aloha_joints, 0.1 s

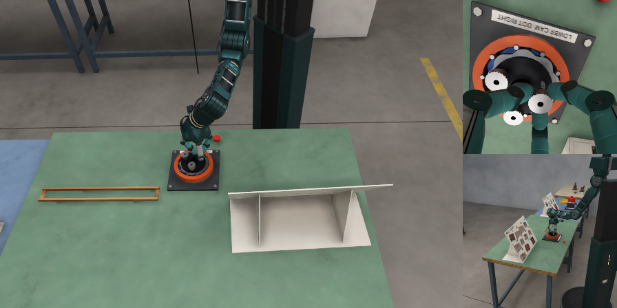R joints -35 21 70 -40 -91 -89, 460 178 888, 0 0 -100, -55 84 0, 19, tips 0 -17 152, 15 9 152, -16 9 152. Torso joints 825. Base. Camera 882 886 1859, -40 -50 -77, -75 66 -4
[-0.608, 0.360, 1.216, -0.699, -1.591, -1.550, 0.13, 0.000, -0.017, 0.152, 0.015, 0.009, 0.152, -0.016, 0.009, 0.152, 0.825, 0.000, 0.000, 0.000]

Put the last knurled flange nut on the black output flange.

[-0.611, 0.353, 1.227, -0.699, -1.596, -1.550, 0.03, 0.000, -0.009, 0.149, 0.005, 0.002, 0.147, -0.007, 0.004, 0.148, 0.825, 0.000, 0.000, 0.000]
